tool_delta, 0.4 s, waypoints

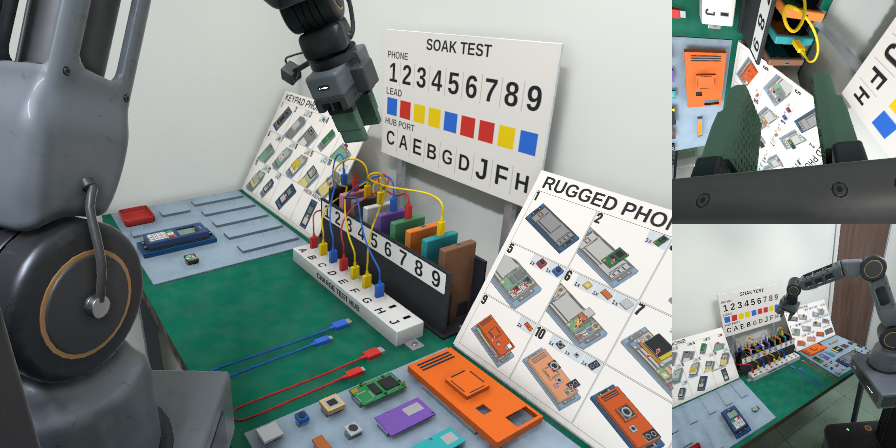R 37 177 786, 37 91 17, 45 -34 83, 38. Base. Camera 1307, 0 39 92, 100 0 0

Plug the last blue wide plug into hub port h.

R517454508489477474500 B500500500
